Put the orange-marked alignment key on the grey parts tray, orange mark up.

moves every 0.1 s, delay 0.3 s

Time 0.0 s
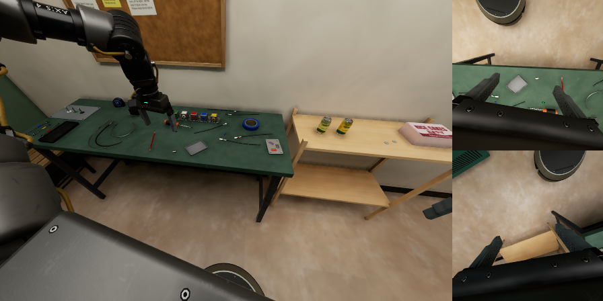C546 R636593281500600500405500531110e644503223 L436590367500600500405500531110e397500322

hold
B502500497
B506500489
B511500477
R502501501 B517499465
L503500502 B523499453
R503502500 L504500502 B528499444
B532498436
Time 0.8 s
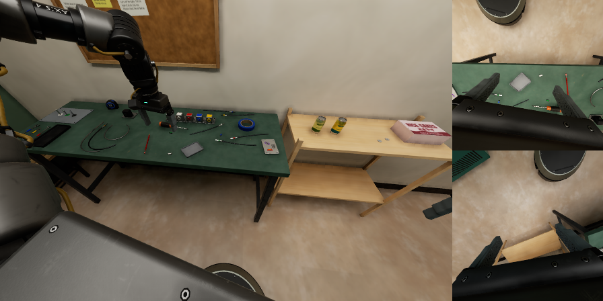C546 R636593281500600500405500531110e644503223 L436590368500600500405500531110e398500323

R501500499 B536498428
L501500500 B538497423
B540497421
L502500500 B540497419
B541497419
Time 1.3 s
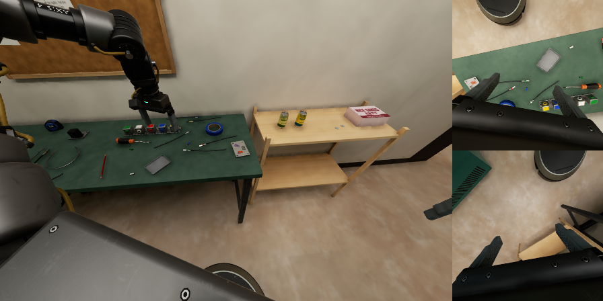C546 R636593280500600500405500531110e644503222 L436590368500600500405500531110e398500323

R500500499 B540497420
B538497425
B536497428
B532498435
B528498446
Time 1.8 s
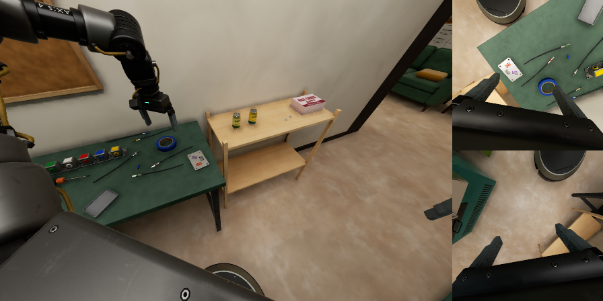C546 R636593280500600500405500531110e644503222 L436590368500600500405500531110e398500322

R499499499 L498499498 B523499455
B517499466
L497499498 B512499476
R498499499 B506499487
R498499500 L497500498
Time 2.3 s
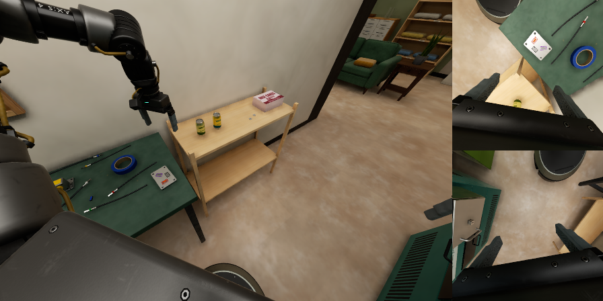C546 R636594280500600500405500531110e643503222 L436590367500600500405500531110e397500322

hold
L498500499
hold
hold
hold
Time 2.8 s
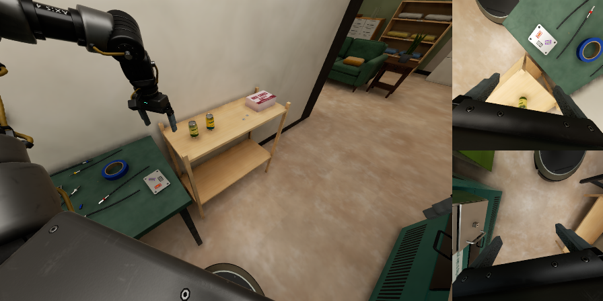C546 R636593281500600500405500531110e644503223 L436590367500600500405500531110e397500323

hold
hold
L496508493500503500475 B500500500
L492516487500505500460
L487527478500509500460
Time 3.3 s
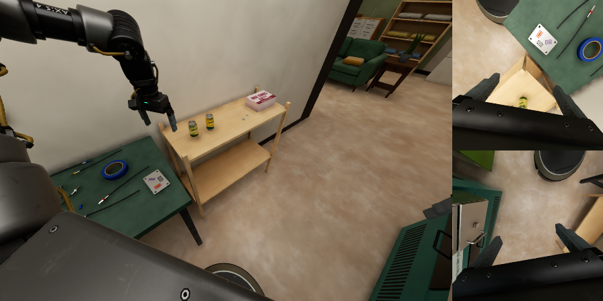C546 R636593281500600500405500531110e643503223 L436590367500600500405500531110e397500322

L484533473500511500460
L482540469500513500460
L482543469500513500460
L483545470500513500471
L484546472500513500500
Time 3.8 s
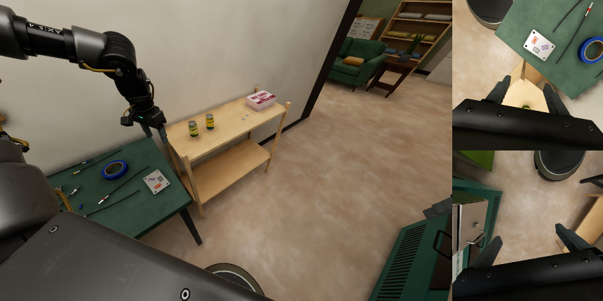C546 R636593281500600500405500531110e644503223 L430603357500600500411500545053e388506321

L486547476500513500500
L488547480500513500500
L493542486500511499500
L496535493500507499500
L498527497500504500500
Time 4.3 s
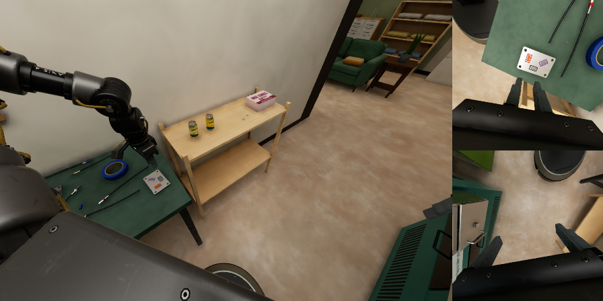C546 R636593281500600500405500531110e644503223 L422626344500600500423500564024e379520321

L500517500e503513507
L501509500
hold
hold
hold
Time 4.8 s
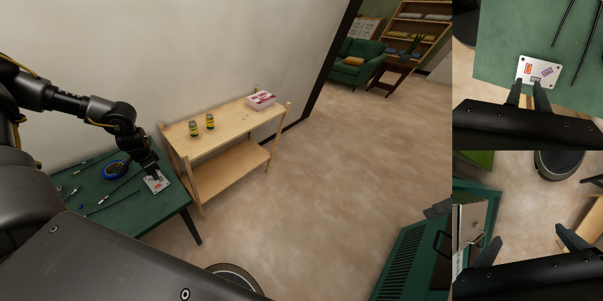C546 R636593281500600500405500531110e643503222 L421638342500600500428500570024e379528325

hold
L498510497
L496519495
L494527494e504513507
L496527496500501500500e507509509
